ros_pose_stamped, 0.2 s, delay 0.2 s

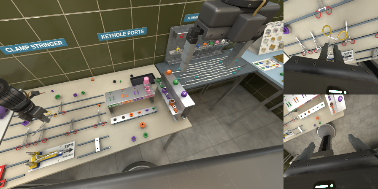R 327 -203 523, 0 0 -100, 0 -100 0, 110. L 461 479 125, 0 0 -100, -34 -94 0, 19. Base. Camera 124 -10 694, 61 -9 -79, -14 -99 0
right_pose: {position: {x: 0.3273, y: -0.2034, z: 0.5229}, orientation: {x: -1.000, y: 0.000, z: -0.001, w: 0.001}}
right_gripper: {position: 0.1100}
left_pose: {position: {x: 0.4614, y: 0.4795, z: 0.1253}, orientation: {x: 0.985, y: -0.173, z: 0.001, w: 0.001}}
left_gripper: {position: 0.0188}
base: {forward: 0.0000, left: 0.0000, turn_left: 0.000}

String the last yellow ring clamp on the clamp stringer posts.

right_pose: {position: {x: 0.3272, y: -0.2051, z: 0.5229}, orientation: {x: -1.000, y: 0.000, z: -0.001, w: 0.001}}
left_pose: {position: {x: 0.4633, y: 0.4773, z: 0.1250}, orientation: {x: 0.985, y: -0.172, z: 0.001, w: -0.001}}
left_gripper: {position: 0.0156}
base: {forward: -0.0053, left: -0.0001, turn_left: 0.028}
